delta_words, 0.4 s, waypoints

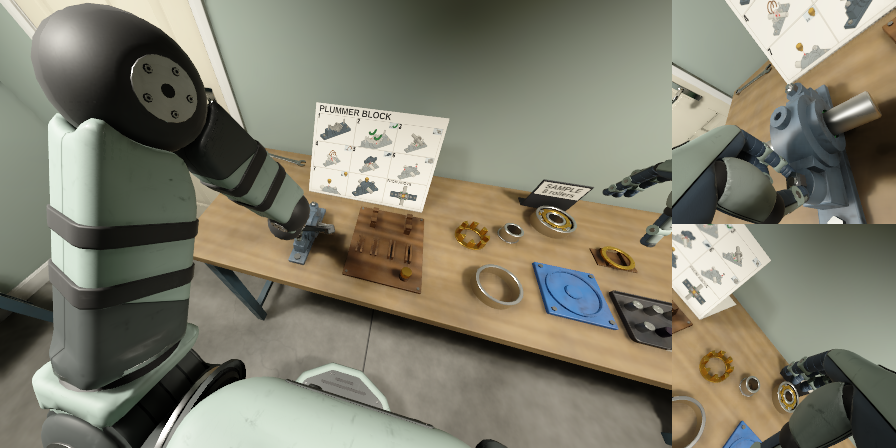R 440 254 220, 0 100 0, 25 0 97, 81, tips 13 -10 103, 18 89 104, 3 90 105, -11 90 102. L -107 512 365, 0 100 -1, 25 -1 -97, 3, tips 13 -29 103, 13 -52 104, 5 -36 57, -8 -34 51. Base. Head 14 52. Camera 598, 0 79 62, 100 0 0

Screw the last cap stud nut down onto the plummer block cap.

R left 1 away 1 tipaway 0 L right 1 cw 41 tipright 1 close 3t502480492i504519492m500500496r500499497 B500500500
